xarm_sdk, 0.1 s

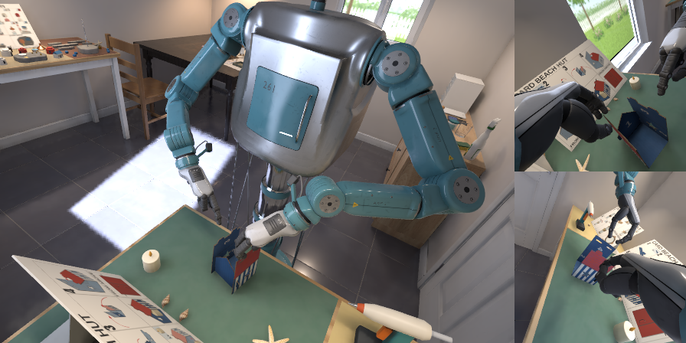R 355 -38 123, -1 17 -99, 37 92 15, 0, tips 33 78 94, 29 110 121, 5 40 64. L 405 156 173, -1 -25 -97, -93 35 -8, 20, tips 15 -30 124, 24 -64 125, 6 -65 125. Base. Camera 749 344 687, -69 -41 -59, -59 79 14
right.set_servo_cartesian([354.6, -38.5, 122.9, 171.3, -4.1, 158.5])
right.set_gripper_position(0)
right.move_thumb(32.7, 77.9, 94.3)
right.move_index(28.7, 109.8, 121.4)
right.move_middle(5.4, 40.1, 63.6)
left.set_servo_cartesian([405.0, 156.5, 173.3, -175.1, -13.4, -111.8])
left.set_gripper_position(175)
left.move_thumb(14.9, -29.7, 123.7)
left.move_index(24.0, -64.4, 125.2)
left.move_middle(6.5, -64.5, 125.1)
base.move(0.0, 0.0, 0.0)

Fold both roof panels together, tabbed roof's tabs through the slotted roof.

right.set_servo_cartesian([357.9, -24.6, 117.9, 171.1, -4.1, 158.0])
right.move_thumb(32.7, 77.8, 94.6)
right.move_index(29.0, 110.2, 121.7)
right.move_middle(5.3, 40.1, 63.5)
left.set_servo_cartesian([396.5, 181.7, 164.1, -177.2, -20.2, -112.8])
left.set_gripper_position(177)
left.move_thumb(14.9, -29.8, 123.7)
left.move_index(24.1, -64.5, 125.1)
left.move_middle(6.4, -64.7, 125.1)
